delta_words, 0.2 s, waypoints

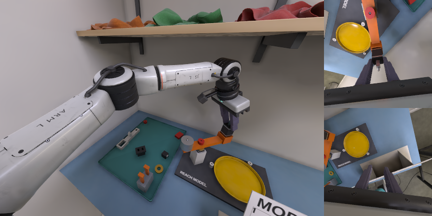R 368 207 65, 0 100 -1, 52 -1 -86, 40. L 293 309 356, 42 90 11, -25 0 97, 35. Base. Camera 531, 0 54 84, 100 0 0

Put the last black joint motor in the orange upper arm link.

R right 0 L down 4 tipaway 0 close 34 B500500500
